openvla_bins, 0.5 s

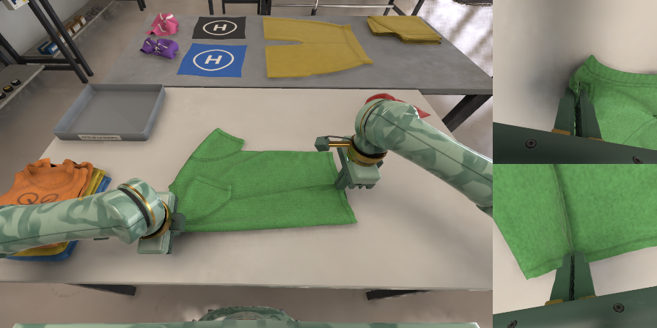R 238 50 539, -1 58 82, 0 -82 58, 2. L -167 152 495, -1 41 91, -1 -91 41, 4. Base. Head 0 54. Camera 516, 0 -59 -81

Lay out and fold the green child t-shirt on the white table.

134 134 95 121 129 127 0 128 128 128 128 128 128 2 128 128 128 128 128
